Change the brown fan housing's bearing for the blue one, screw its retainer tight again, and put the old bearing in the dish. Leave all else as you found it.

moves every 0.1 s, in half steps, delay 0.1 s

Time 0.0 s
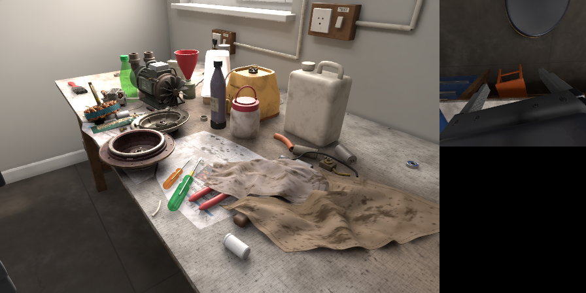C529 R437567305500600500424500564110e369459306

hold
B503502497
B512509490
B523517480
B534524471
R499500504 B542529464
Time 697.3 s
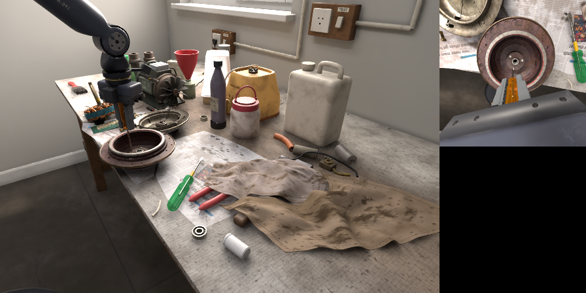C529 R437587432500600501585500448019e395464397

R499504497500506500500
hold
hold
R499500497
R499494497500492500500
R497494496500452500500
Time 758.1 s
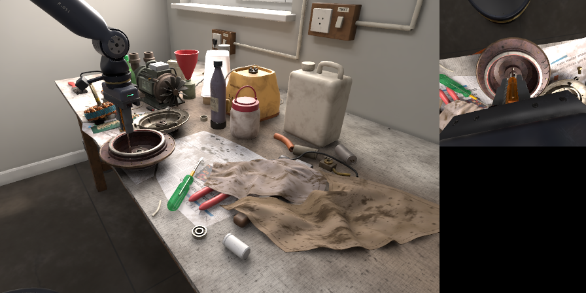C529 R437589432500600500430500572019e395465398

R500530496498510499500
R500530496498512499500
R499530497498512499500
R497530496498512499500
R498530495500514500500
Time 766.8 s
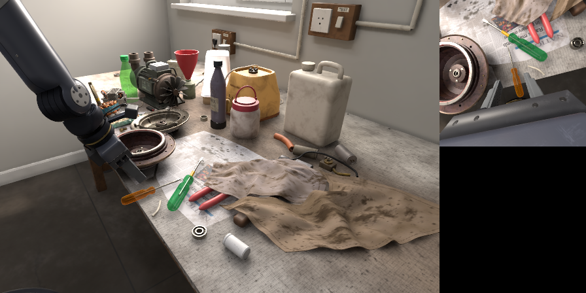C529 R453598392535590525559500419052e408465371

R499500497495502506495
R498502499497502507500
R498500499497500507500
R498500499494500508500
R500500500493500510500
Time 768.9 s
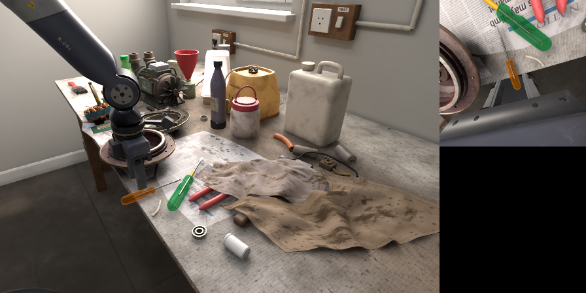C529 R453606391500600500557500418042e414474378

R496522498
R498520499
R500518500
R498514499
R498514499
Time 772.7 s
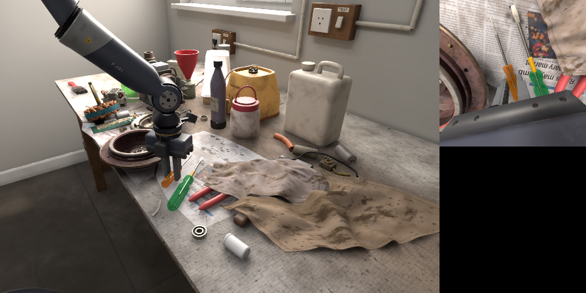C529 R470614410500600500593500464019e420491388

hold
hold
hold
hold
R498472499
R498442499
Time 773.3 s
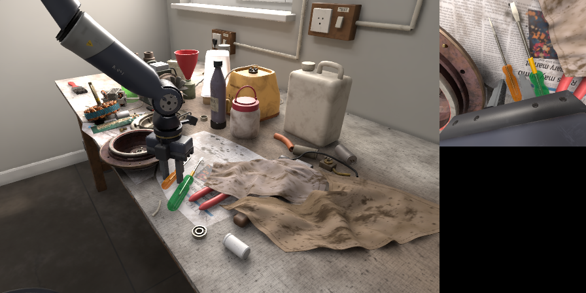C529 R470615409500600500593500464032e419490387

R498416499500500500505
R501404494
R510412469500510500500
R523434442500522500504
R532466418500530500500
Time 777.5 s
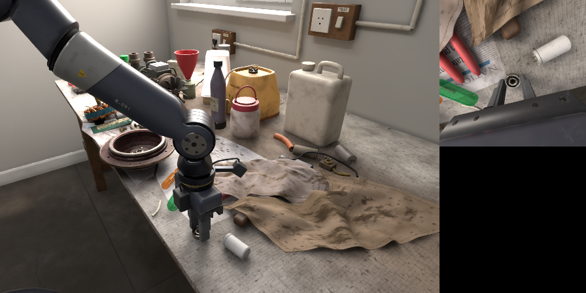C529 R491615361500600500555500416030e429498358

R498498499500500500496
hold
R498498499500500500496
R498498499500500500505
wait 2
R497486501
R497472501
R500454500
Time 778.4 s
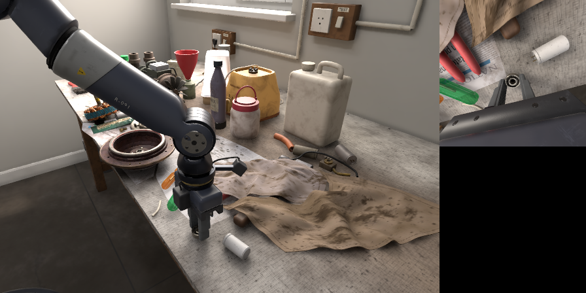C529 R491612361500600500555500416030e428496358

R498440499
R497426501
R497418501
R498420499
R501432498
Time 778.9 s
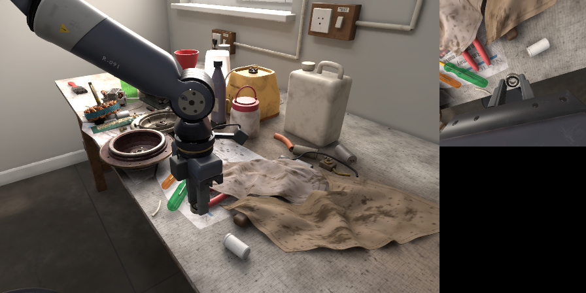C529 R491595362500600500555500416030e424486358

R505450498500502500500
R505464498
R504478497
hold
hold
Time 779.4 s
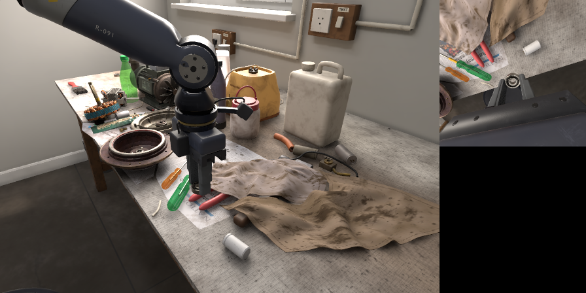C529 R492584361500600500554500416030e421480358

hold
hold
B501497501
B502491503
B502483506
B503477508
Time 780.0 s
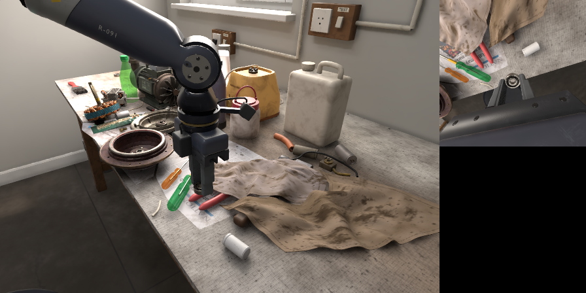C529 R495585360500600500555500416030e424480356

B505470510
B506464512
B507459514
B508454516
B509449518
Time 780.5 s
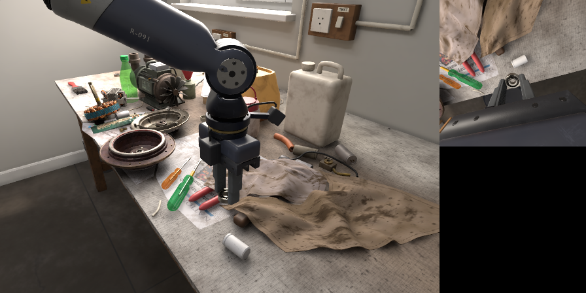C529 R509585354500600500559500419030e438480346

B510444519
B511440520
B512436522
B512434523
B512432524
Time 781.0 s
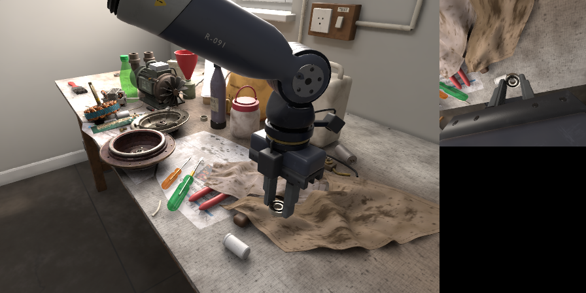C529 R530585346500600500564500423030e457480335

B513430524
B513428525
R500500500 B513429525
B513429525
B512431524
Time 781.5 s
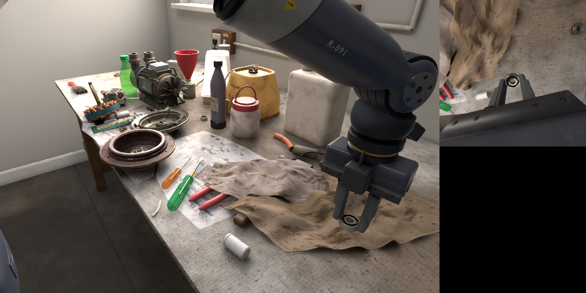C529 R560585337500600500572500430030e492480318

B512432523
B512435522
B511438521
B510441521
B510445519
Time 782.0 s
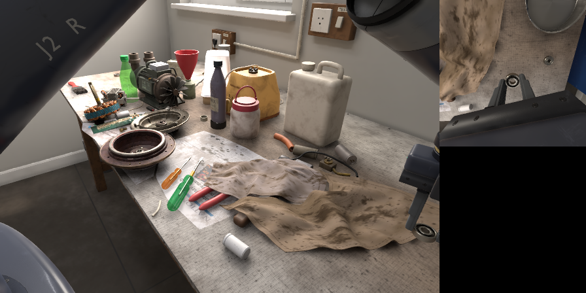C529 R586585332499600500577500437030e520480307

B509449518
B508454516
B507460514
B506466511
B505472509
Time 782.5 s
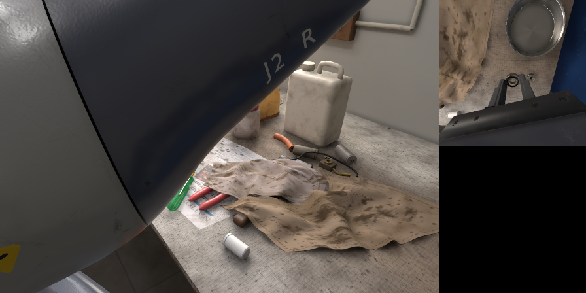C529 R604585330500600500581500441030e540480301

B503479507
B502485506
B501491503
hold
hold
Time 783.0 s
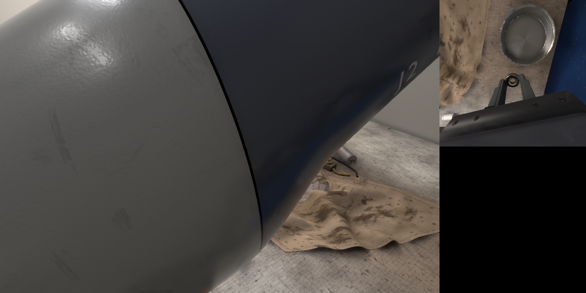C529 R610585330500600500582500443030e545480300

hold
hold
hold
R518510502501500499500
R539522508502502496500
R558534510503502492500
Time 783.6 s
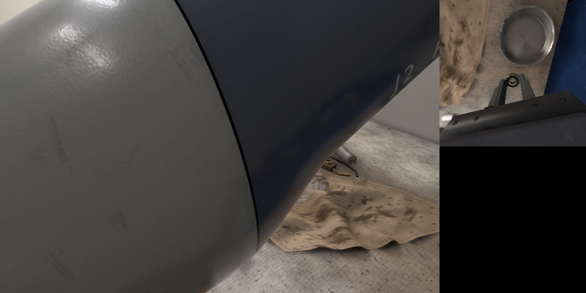C529 R613587330500600500582500442030e548485300

R567542512505502490500
R562550511505502493500
R548554511503502494500
R529554508
R515548505
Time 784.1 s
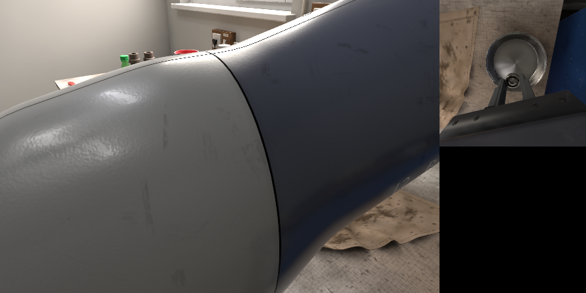C529 R627598334505600503581497441030e554502301

R508540503
R507532502
R503520500
R500512500
R499508499
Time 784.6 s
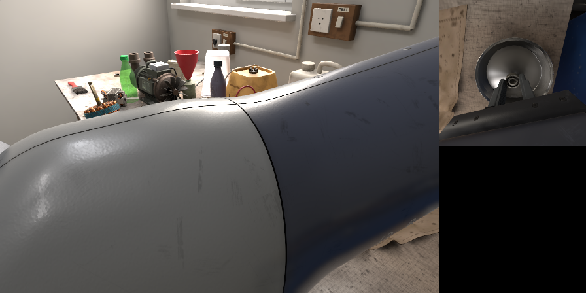C529 R630609335506600503581497441030e556515302

R497508500500500500516
hold
hold
R499498499
hold
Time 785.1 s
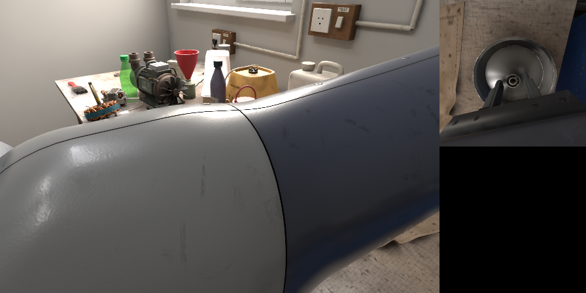C529 R630611335506600503581497441046e556516302

hold
R493474495
R488446492
R478420488500500497500
R463412483
R447408478
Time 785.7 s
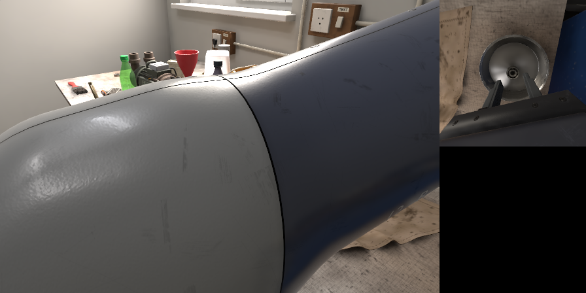C529 R627598333507600503580496441046e553497300

R436412474
R435420473
R440430473
R454444479
R465460486
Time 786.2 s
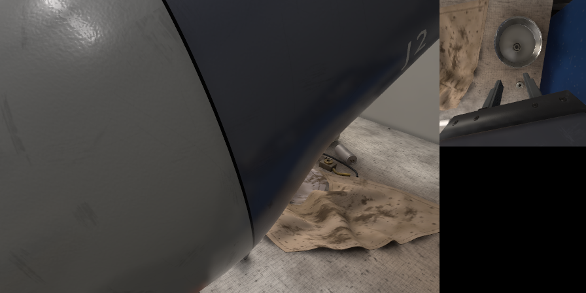C529 R611577326508600503580496441046e541471295

R482480492
R494492497
hold
hold
hold
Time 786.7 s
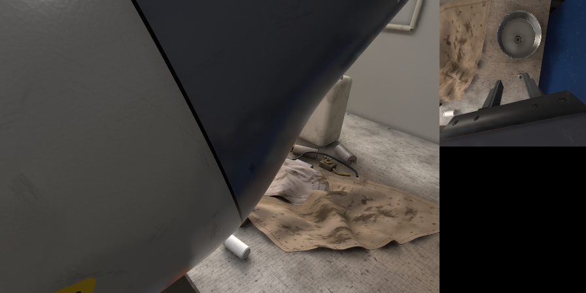C529 R608573325507600503580496441046e539468294

hold
hold
hold
hold
hold
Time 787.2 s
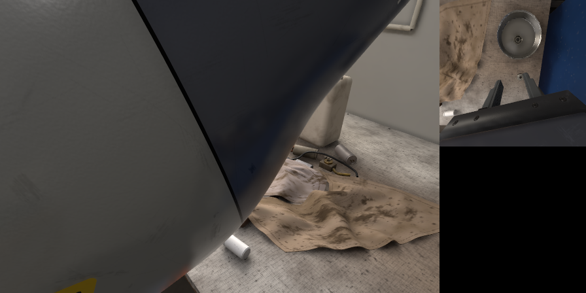C529 R608573325507600503581496441046e539468294

hold
hold
hold
hold
hold
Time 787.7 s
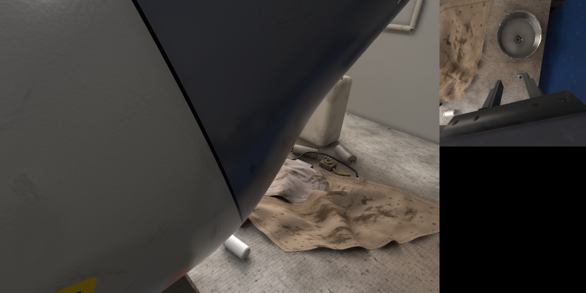C529 R608573325507600503581496441046e539468294

done
